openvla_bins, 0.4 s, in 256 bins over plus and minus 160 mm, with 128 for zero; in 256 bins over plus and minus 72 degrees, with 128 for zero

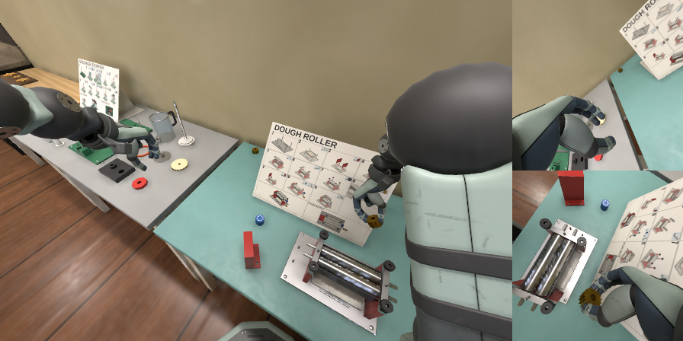R 308 125 492, 35 93 7, -47 11 87, 21, tips 13 23 104, 19 57 105, 5 57 105, -8 36 47. L -262 -24 456, 0 70 72, -17 71 -69, 30, tips 13 -18 104, 20 -60 105, 5 -60 105, -8 -34 55. Base. Camera 1480, 0 -70 -71

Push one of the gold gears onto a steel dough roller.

84 119 156 107 125 110 19 128 128 128 128 128 128 128 128 128 128 128 128 128 128 128 128 128 128 93 128 128 128 128 128 128 128 128 128 128 128 128 128 128 128
